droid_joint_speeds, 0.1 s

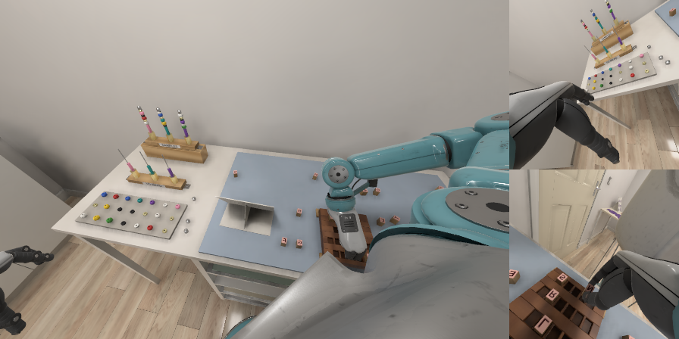R joints 71 93 -100 137 101 -84 -95, 125 -354 75, -18 -21 -96, -77 64 1, 6, tips 15 31 124, 16 59 125, 7 45 63. L joints -37 122 25 135 48 -42 80, 428 256 160, 0 0 -100, -98 20 0, 96, tips 15 12 123, 21 -106 124, 4 -106 125. Torso joints 334. Base. Head -35 45. Camera 126 -47 552, 58 -41 -71, -57 -82 0

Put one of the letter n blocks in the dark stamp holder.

[-0.08, -0.05, -0.06, -0.03, -0.14, 0.18, 0.08, 1.00, 0.000, 0.000, 0.000, 0.000, 0.000, 0.000, 0.000, 0.000, 0.000, 0.00, 0.00, 0.00, 0.00, 0.00, 0.00, 0.00, 0.00, 0.000, 0.000, 0.000, 0.000, 0.000, 0.000, 0.000, 0.000, 0.000, 0.000, 0.000, 0.000, 0.00, 0.00, 0.00]
